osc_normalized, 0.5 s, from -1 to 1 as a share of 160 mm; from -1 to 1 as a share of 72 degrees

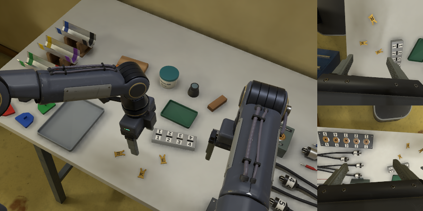R 430 -314 271, 0 0 -100, 0 100 0, 110. L 488 -68 143, -2 -16 -99, 100 -9 -1, 82. Camera -21 -249 989, 59 17 -79, 35 -94 6

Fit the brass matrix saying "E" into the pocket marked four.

[0.000, 0.000, 0.000, 0.000, 0.000, 0.000, -1.00, 0.211, -0.246, -0.380, -0.051, 0.023, -0.564, 0.35]
